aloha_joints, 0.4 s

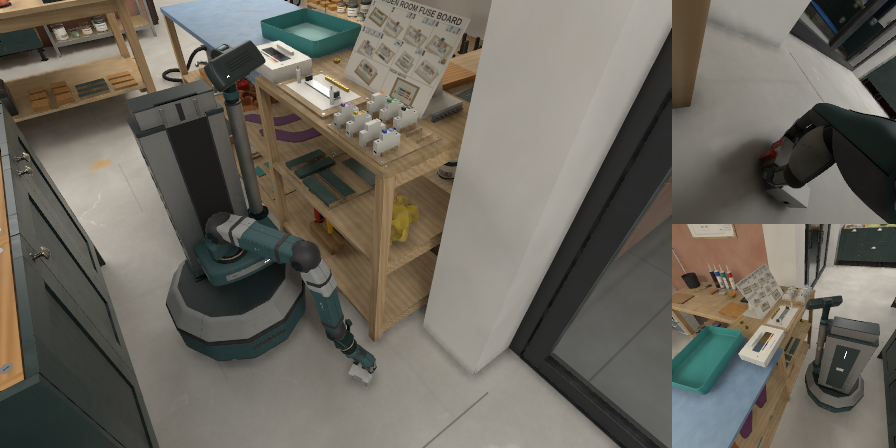R joints -27 79 92 -27 0, 545 259 22, 0 0 -100, 89 45 0, 27, tips 15 15 124, 15 71 125, 6 44 71. Torso joints 61. Base. Camera 1119 -213 1486, -61 39 -68, 56 82 -3
[-0.463, 1.373, 1.598, -0.473, -0.001, 0.28, 0.015, 0.015, 0.124, 0.015, 0.071, 0.125, 0.006, 0.044, 0.071, 0.061, 0.000, 0.000, 0.000]

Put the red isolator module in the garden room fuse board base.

[-0.458, 1.356, 1.615, -0.472, 0.002, 0.12, 0.016, 0.024, 0.124, 0.016, 0.062, 0.124, 0.006, 0.044, 0.066, 0.061, 0.000, 0.000, 0.000]
